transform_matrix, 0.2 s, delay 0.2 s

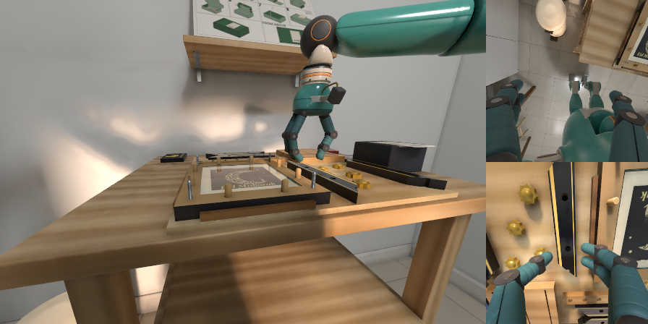R 468 -315 860, 0 0 -100, 17 99 0, 43, tips 0 -31 145, 12 29 147, -12 29 146. L 359 192 1070, 0 0 -100, 0 -100 0, 126, tips 0 75 145, 12 -74 147, -12 -74 147. Base. Camera 178 -35 926, 91 -36 -22, -37 -93 0
right matrix: -0.986 0.169 -0.003 0.468 0.169 0.986 0.001 -0.315 0.003 0.001 -1.000 0.860; gripper: 0.043; thumb: 0.000 -0.031 0.145; index: 0.012 0.029 0.147; middle: -0.012 0.029 0.146
left matrix: 1.000 0.000 0.000 0.359 0.000 -1.000 0.000 0.192 0.000 0.000 -1.000 1.070; gripper: 0.126; thumb: 0.000 0.075 0.145; index: 0.012 -0.074 0.147; middle: -0.012 -0.074 0.147
base: 0.000 0.000 0.000

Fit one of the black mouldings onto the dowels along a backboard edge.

right matrix: -0.986 0.169 -0.003 0.453 0.169 0.986 0.002 -0.314 0.003 0.001 -1.000 0.861; index: 0.012 0.030 0.147
left matrix: 1.000 0.001 0.000 0.359 0.001 -1.000 0.000 0.192 0.000 0.000 -1.000 1.070
